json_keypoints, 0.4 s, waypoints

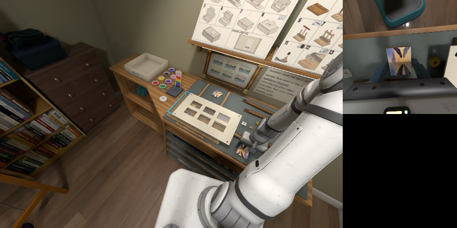R 386 -135 851, -1 0 -100, 30 95 0, 64. Base. Camera -4 172 1526, 59 19 -78, 30 -95 0
{"arm": {"points": [387.0, -135.2, 971.4, 373.5, -174.9, 851.4, 398.6, -94.7, 851.5]}, "base": [0.0, 0.0, 0.000]}

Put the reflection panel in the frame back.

{"arm": {"points": [509.9, -174.3, 994.8, 498.2, -218.6, 874.7, 530.7, -132.5, 875.0]}, "base": [-0.2, 0.0, 0.000]}
